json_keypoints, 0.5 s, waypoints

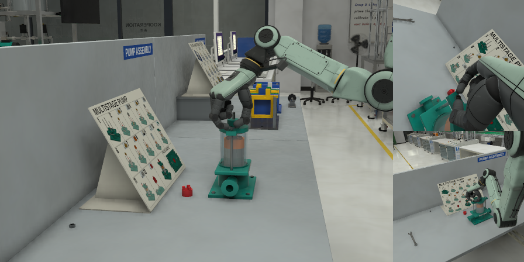R 579 -102 184, 0 -1 -100, 86 50 -1, 6, tips 21 38 129, 26 73 132, 8 54 85, -13 50 75. Base. Camera 436 1216 448, 17 -96 -20, -98 -17 -1
{"arm": {"points": [579.1, -100.9, 304.5, 567.4, -108.7, 184.6, 589.8, -95.7, 184.4], "thumb": [21.1, 38.3, 128.9], "index": [26.3, 72.6, 131.6], "middle": [8.2, 53.8, 84.6], "ring": [-13.4, 50.1, 75.5]}, "base": [0.0, 0.0, 0.000]}

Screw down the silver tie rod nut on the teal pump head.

{"arm": {"points": [579.2, -101.1, 304.5, 570.1, -107.4, 184.6, 587.4, -97.4, 184.5], "thumb": [15.5, 48.8, 127.3], "index": [31.0, 61.2, 129.1], "middle": [8.2, 53.8, 83.8], "ring": [-13.4, 50.1, 74.7]}, "base": [-0.1, 0.0, 0.000]}
